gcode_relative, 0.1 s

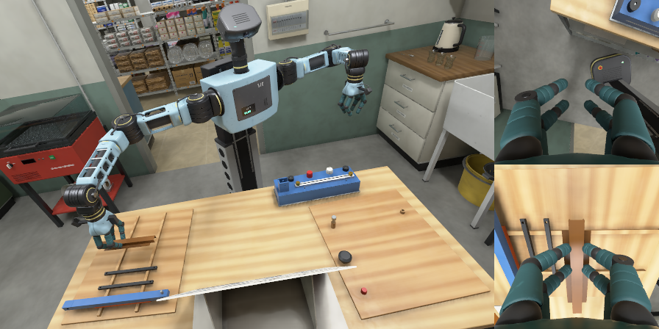R 198 -717 107, 0 -1 -100, -82 57 -1, 14, tips 19 -15 130, 19 15 131, -19 15 131, -19 -15 131. L 363 338 234, 0 0 -100, -26 -97 0, 24, tips 18 20 131, 19 -20 131, -19 -19 131, -19 20 131. Base. Camera 955 -589 770, -69 41 -60, 59 79 -14

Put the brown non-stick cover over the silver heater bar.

T1 G91 G1 X-0.2 Y0.1 Z2.9 A0.0 B0.0 C0.0 S0.0
T2 G91 G1 X0.0 Y0.0 Z0.0 A0.0 B0.0 C0.0 S23.4
